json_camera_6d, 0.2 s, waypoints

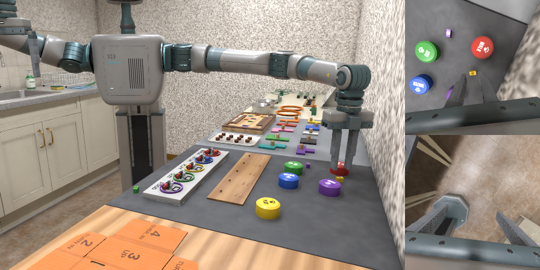R -599 -196 958, 0 96 27, -100 0 0, 128. L 414 90 896, 0 96 28, 100 -2 6, 32. Base. Camera 387, 0 -96 -27
{"right": {"position": [-0.599, -0.196, 0.958], "rotation": [-0.001, 0.275, -0.961, -1.000, 0.003, 0.002], "gripper": 0.128}, "left": {"position": [0.414, 0.090, 0.896], "rotation": [-0.068, -0.279, 0.958, 0.998, -0.022, 0.065], "gripper": 0.032}, "base": [0.000, 0.000, 0.000]}

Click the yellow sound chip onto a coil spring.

{"right": {"position": [-0.600, -0.196, 0.958], "rotation": [-0.001, 0.274, -0.962, -1.000, 0.004, 0.002], "gripper": 0.128}, "left": {"position": [0.416, 0.117, 0.903], "rotation": [-0.062, -0.279, 0.958, 0.998, -0.020, 0.059], "gripper": 0.032}, "base": [0.000, 0.000, 0.000]}
